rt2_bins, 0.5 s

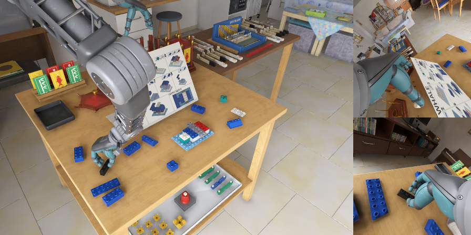R 119 -283 25, -1 0 -100, -55 83 1, 20, tips 15 32 123, 23 67 125, 6 68 125, -10 41 65. L 457 -50 379, 0 0 -100, -100 0 0, 96, tips 15 12 123, 21 -106 124, 4 -106 125, -13 -107 122. Base. Camera -96 -931 747, 51 59 -62, 76 -65 0

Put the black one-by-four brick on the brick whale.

0 128 128 125 128 128 128 186 127 125 129 128 127 128 128 126 128 128 128 129 128 128 128 128 128 128 0 128 128 128 128 128 128 128 128 128 128 128 128 128 128 128
